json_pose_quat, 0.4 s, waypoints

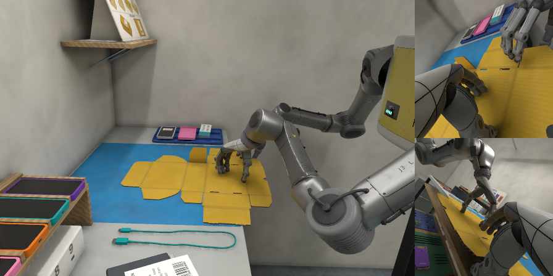R 463 -300 860, 38 49 -78, 48 62 62, 67, tips 12 9 134, 25 92 135, 6 93 135, -11 93 131. L 529 -161 868, 1 0 -100, -69 72 -1, 67, tips 12 -9 134, 25 -92 135, 7 -93 135, -11 -93 131. Base. Camera 633 731 1316, -1 -94 -34, -100 0 3
{"right": {"position": [0.463, -0.300, 0.860], "rotation": [0.107, 0.304, 0.894, 0.310], "gripper": 0.067, "thumb": [0.012, 0.009, 0.134], "index": [0.025, 0.092, 0.135], "middle": [0.006, 0.093, 0.135], "ring": [-0.011, 0.093, 0.131]}, "left": {"position": [0.529, -0.161, 0.868], "rotation": [0.003, -0.371, 0.929, -0.003], "gripper": 0.067, "thumb": [0.012, -0.009, 0.134], "index": [0.025, -0.092, 0.135], "middle": [0.007, -0.093, 0.135], "ring": [-0.011, -0.093, 0.131]}, "base": [0.000, 0.000, 0.000]}

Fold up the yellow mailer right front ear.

{"right": {"position": [0.463, -0.285, 0.890], "rotation": [0.105, 0.307, 0.894, 0.308], "index": [0.024, 0.092, 0.135], "middle": [0.006, 0.092, 0.136], "ring": [-0.011, 0.092, 0.131]}, "left": {"position": [0.529, -0.160, 0.864], "rotation": [0.003, -0.369, 0.930, 0.000], "gripper": 0.069, "index": [0.025, -0.092, 0.136], "middle": [0.007, -0.095, 0.136]}}
